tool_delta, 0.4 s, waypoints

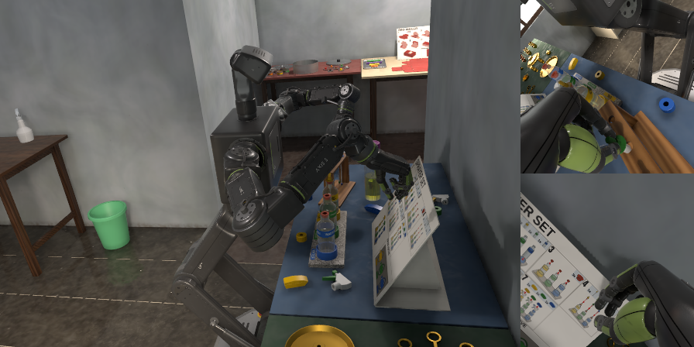R 279 529 966, 11 99 1, 99 -11 2, 4, tips 15 37 125, 24 56 125, 6 56 125, -10 40 66, -21 40 60. L 226 642 1582, 1 100 0, 61 -1 80, 0, tips 15 -36 124, 16 -55 126, 7 -44 67, -10 -41 59, -21 -40 53. Base. Camera 1642, -5 41 91, 99 11 0

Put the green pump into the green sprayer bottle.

R500500500500500500501t500500500i500500500m500500501r500500500l500500500 L500500496501500501500t502485495i503516494m500500497r500500499l500499498 B500500500
